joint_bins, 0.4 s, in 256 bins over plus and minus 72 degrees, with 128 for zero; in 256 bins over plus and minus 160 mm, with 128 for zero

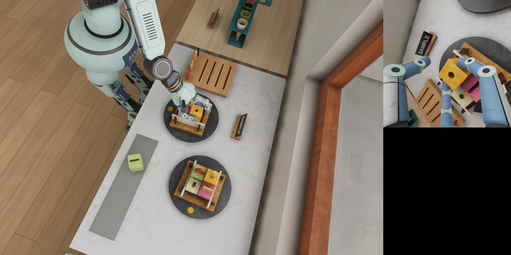R joints 36 26 117 92 26 59, 489 -250 949, 61 3 -79, -79 -1 -61, 53, tips 0 -42 147, 28 14 149, -27 14 149. Torso joints 281. Base. Camera 556 -676 1734, -8 40 -91, 94 34 7

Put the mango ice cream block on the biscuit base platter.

128 129 128 129 128 127 70 128 128 128 128 128 128 128 128 128 128 128 128 128
